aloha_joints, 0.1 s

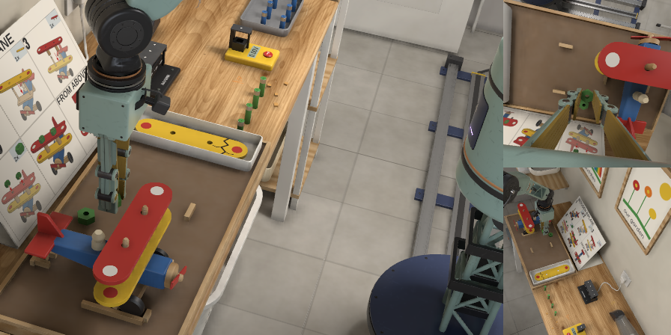R joints -38 56 82 0 41 -145, 756 560 104, 1 1 -100, -4 100 1, 28. Torso joints 210. Camera 352 1591 1076, 13 -77 -63, -96 -25 12
[-0.657, 0.979, 1.431, 0.000, 0.716, -2.525, 0.16, 0.210]

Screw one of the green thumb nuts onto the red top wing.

[-0.659, 0.932, 1.408, -0.003, 0.805, -2.625, 0.10, 0.210]
